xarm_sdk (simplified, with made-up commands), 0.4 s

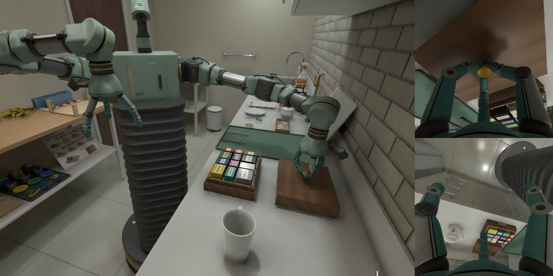R 423 -121 283, 0 0 -100, -70 71 0, 142, tips 0 -82 146, 71 41 146, -71 41 146. L 571 520 83, 0 -1 -100, 83 -55 0, 22, tips 0 21 146, 16 -9 146, -16 -9 146. Base. Camera 1082 -7 533, -86 25 -44, 27 96 1
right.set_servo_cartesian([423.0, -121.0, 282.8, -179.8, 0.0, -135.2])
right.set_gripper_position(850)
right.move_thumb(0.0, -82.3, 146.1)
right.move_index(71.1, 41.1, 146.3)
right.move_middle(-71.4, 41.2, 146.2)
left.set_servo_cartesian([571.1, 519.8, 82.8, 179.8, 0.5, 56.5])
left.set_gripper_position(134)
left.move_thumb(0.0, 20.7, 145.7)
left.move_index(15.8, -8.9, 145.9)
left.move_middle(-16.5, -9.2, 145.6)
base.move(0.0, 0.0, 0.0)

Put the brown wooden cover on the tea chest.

right.set_servo_cartesian([422.5, -121.4, 283.1, -179.8, 0.1, -135.2])
right.set_gripper_position(847)
right.move_thumb(0.0, -82.0, 146.0)
right.move_index(71.1, 40.9, 146.4)
right.move_middle(-71.4, 41.1, 146.3)
left.set_servo_cartesian([557.9, 500.3, 159.9, 179.8, 0.4, 56.5])
left.set_gripper_position(41)
left.move_thumb(0.0, -3.4, 132.0)
left.move_index(-15.3, 8.1, 122.9)
left.move_middle(13.5, 6.8, 123.6)
base.move(-0.1, -0.1, 0.0)
